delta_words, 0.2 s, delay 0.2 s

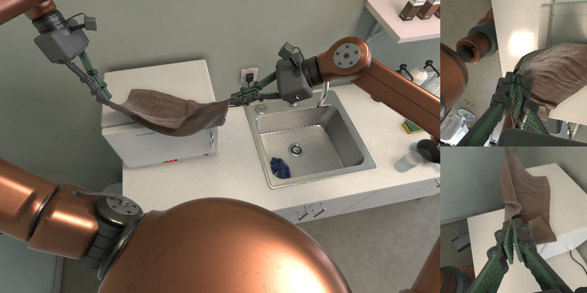R 51 495 431, -80 59 12, -2 -23 97, 2. L -323 507 456, 27 93 -25, 14 22 97, 2. Camera 1951, 0 87 50, 100 0 0

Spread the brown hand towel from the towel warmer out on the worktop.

R right 66 down 28 near 33 tipnear 6 tipright 7 close 2 L right 22 up 5 near 110 tipnear 10 ccw 16 tipright 1 close 2
